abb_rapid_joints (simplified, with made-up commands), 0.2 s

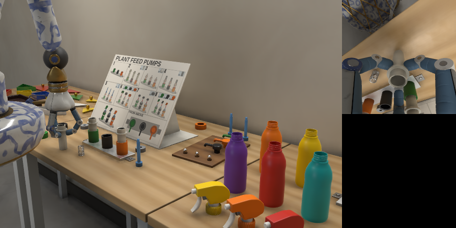R joints -36 37 -15 138 58 11 -62, 333 113 48, 0 1 -100, 88 47 0, 21, tips 0 -20 131, 15 9 131, -15 8 131. Torso joints 584. Base. Camera -211 -952 435, 67 69 -27, 71 -70 -1
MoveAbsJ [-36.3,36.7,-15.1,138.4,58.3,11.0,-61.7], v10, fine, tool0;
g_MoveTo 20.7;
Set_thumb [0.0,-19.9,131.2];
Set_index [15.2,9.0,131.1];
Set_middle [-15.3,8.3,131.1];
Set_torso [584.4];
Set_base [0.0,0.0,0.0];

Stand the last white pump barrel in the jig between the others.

MoveAbsJ [-39.9,34.7,-20.3,138.6,55.2,14.4,-58.3], v150, fine, tool0;
g_MoveTo 5.7;
Set_thumb [0.0,-9.5,125.8];
Set_index [1.2,0.5,121.7];
Set_middle [-0.9,0.9,121.6];
Set_base [-0.2,0.0,0.0];
